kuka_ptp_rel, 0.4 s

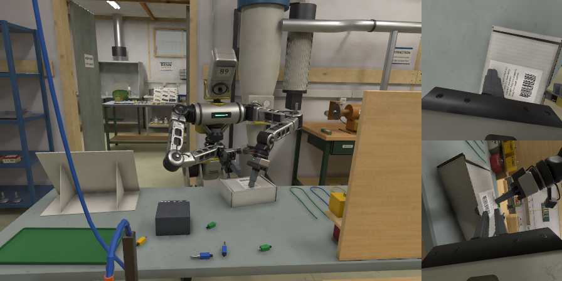R joints 50 20 -103 130 -30 -106 2, 369 -8 103, 96 12 -27, 27 -1 96, 13. L joints 90 22 -99 87 91 -59 -29, 500 -8 91, 15 -35 -93, -98 4 -17, 0. Torso joints 403. Base. Camera 1406 -537 550, -91 34 -25, 34 94 2

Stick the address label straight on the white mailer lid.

R: PTP_REL {A1 0.41, A2 8.87, A3 16.07, A4 9.15, A5 21.62, A6 -0.28, A7 -6.30}
R: GRIP(50.1)
L: PTP_REL {A1 0.46, A2 2.47, A3 -0.66, A4 7.41, A5 -2.99, A6 0.43, A7 5.76}
